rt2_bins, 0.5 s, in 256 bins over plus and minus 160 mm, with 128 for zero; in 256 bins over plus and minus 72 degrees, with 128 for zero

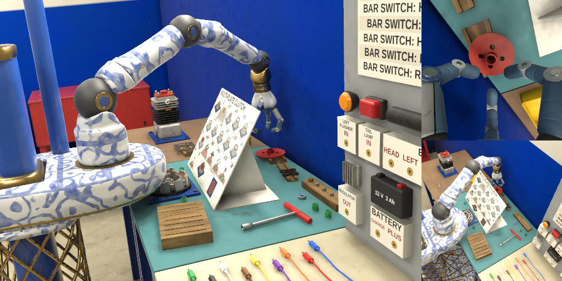R 636 229 898, 6 0 -100, -50 86 -3, 39, tips 0 -28 132, 24 14 132, -24 14 133. Base. Camera 25 -1279 1355, 25 93 -28, 96 -28 -9

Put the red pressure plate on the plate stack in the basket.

0 130 127 103 128 128 128 184 128 128 128 128 128 128 128 128 128 128 128 128
